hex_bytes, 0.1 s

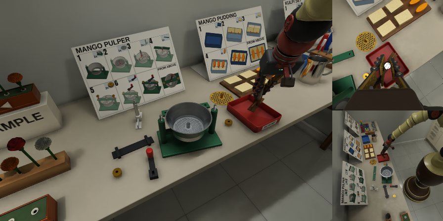R 310 386 528, 4 92 40, 99 1 -11, 15. Base. Camera 506, -5 65 75, 100 7 0

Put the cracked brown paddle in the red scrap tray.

7C57F2885800800800EFA800800800
